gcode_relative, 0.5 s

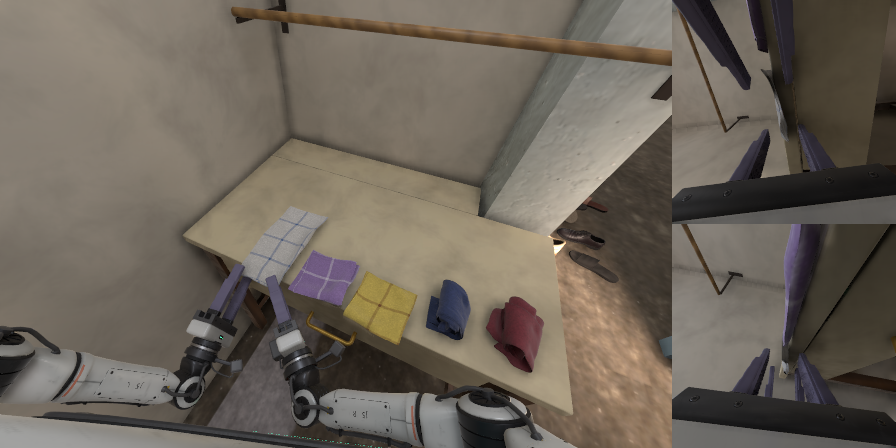R 425 187 785, 87 50 3, 5 -2 -100, 52. L 458 283 773, 98 -17 11, 11 -4 -99, 52. Base. Head 6 49. Camera 148 8 1355, 66 7 -75, 10 -100 0

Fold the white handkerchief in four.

T1 G91 G1 X-1.1 Y-0.9 Z5.6
T2 G91 G1 X-1.1 Y-0.4 Z12.0 A-0.5 B-0.6 C0.0 S52.3
